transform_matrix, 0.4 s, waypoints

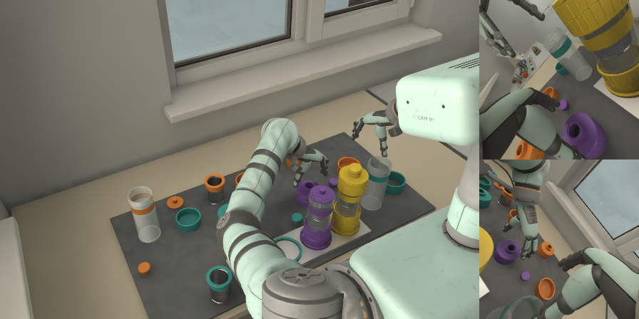R 444 -233 200, 0 0 -100, 98 19 0, 81, tips 13 -8 104, 18 85 105, 4 86 106. L 504 -107 89, 0 0 -100, -3 100 0, 81, tips 13 8 104, 18 -86 105, 4 -86 105. Base. Camera -180 427 886, 69 -33 -65, -45 -89 -3
right matrix: -0.193 0.981 -0.003 0.444 0.981 0.193 -0.003 -0.233 -0.002 -0.003 -1.000 0.200; gripper: 0.081; thumb: 0.013 -0.008 0.104; index: 0.018 0.085 0.105; middle: 0.004 0.086 0.106
left matrix: -1.000 -0.026 -0.004 0.504 -0.026 1.000 -0.002 -0.107 0.004 -0.001 -1.000 0.089; gripper: 0.081; thumb: 0.013 0.008 0.104; index: 0.018 -0.086 0.105; middle: 0.004 -0.086 0.105
base: 0.000 0.000 0.000

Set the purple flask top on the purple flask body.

right matrix: -0.194 0.981 -0.003 0.444 0.981 0.194 -0.002 -0.233 -0.002 -0.004 -1.000 0.200; thumb: 0.013 -0.008 0.105; index: 0.018 0.086 0.106; middle: 0.004 0.087 0.106
left matrix: -1.000 -0.019 0.001 0.506 -0.019 1.000 -0.002 -0.108 -0.001 -0.002 -1.000 0.079; thumb: 0.013 0.007 0.105; middle: 0.004 -0.087 0.105
